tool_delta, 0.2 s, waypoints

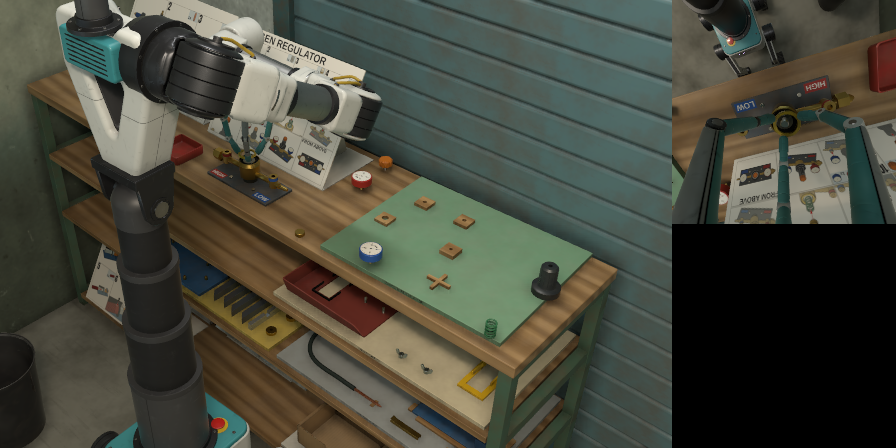R -203 1037 1715, 0 100 0, -2 0 100, 37, tips 0 -22 199, 26 15 199, -20 11 199. Base. Camera 1971, 0 59 81, 100 -1 0

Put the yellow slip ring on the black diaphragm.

R499500502500500500485t500506499i491494497m510494497 B500500500
